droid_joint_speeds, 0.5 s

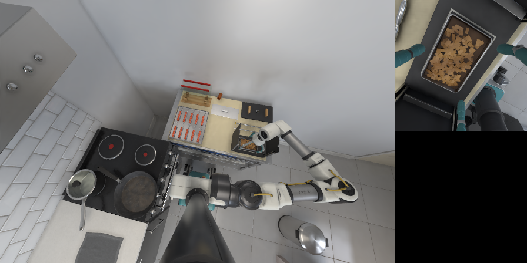R joints 90 84 -101 120 -96 80 41, 359 -351 71, 1 0 -100, -100 8 -1, 132, tips 0 -73 200, 63 36 200, -63 37 200. Torso joints 405. Camera 41 -3 1045, 36 6 -93, 14 -99 -1

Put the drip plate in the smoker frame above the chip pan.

[0.24, -0.26, 0.32, -0.16, 0.31, 0.48, 0.11, 0.47, 0.000, 0.040, 0.000, -0.030, -0.020, 0.000, 0.033, -0.019, 0.000, 0.000]
